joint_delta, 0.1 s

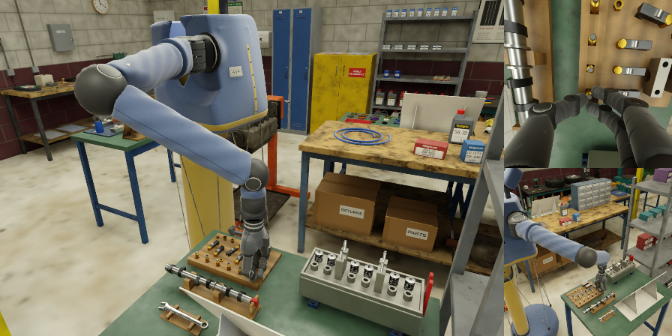R joints 88 64 -123 108 -57 -11 29, 602 -486 37, 0 -1 -100, -21 98 -1, 0, tips 0 -11 176, 15 14 179, -15 7 176. Torso joints 889. Camera 1124 -1098 763, -59 70 -41, 77 64 -2

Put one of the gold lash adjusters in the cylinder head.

R515509508513479504506501t500505498i500493498m500500500
